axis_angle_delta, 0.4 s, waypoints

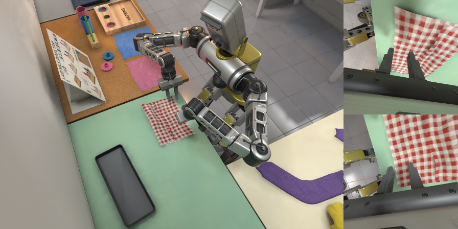R 322 -27 60, 6 35 -93, 99 -14 0, 30. L 342 110 60, -5 -36 -93, 99 -14 0, 30. Base. Camera 709 603 1022, -28 -48 -83, -85 53 -1

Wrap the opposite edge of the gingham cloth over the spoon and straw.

right position: 0.2 0.0 -4.2; rotation: -0.03 0.91 0.42 0.3
left position: 0.0 0.0 -4.3; rotation: 0.03 0.94 -0.33 0.3
base: 0.0 0.0 0.0
